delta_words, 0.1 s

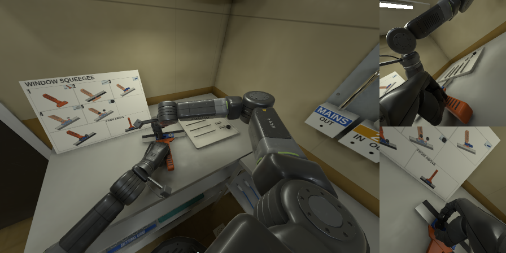R -120 463 442, 0 100 0, -51 0 86, 25, tips 16 26 124, 24 66 125, 6 66 124, -10 43 56, -22 43 51. L -59 468 335, 21 79 57, -28 61 -74, 0, tips 21 -44 80, 17 -48 125, 6 -44 74, -10 -40 66, -22 -39 60. Base. Head -39 36. Camera 1301, 5 67 74, 100 -8 0

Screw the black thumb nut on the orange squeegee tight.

R down 1 near 1 ccw 23 open 3t500499500i500501500m500501500r500500501l500500500 L left 1 down 10 tipnear 1t501500500i502512495m500500501r500500500l500500500 B500500500
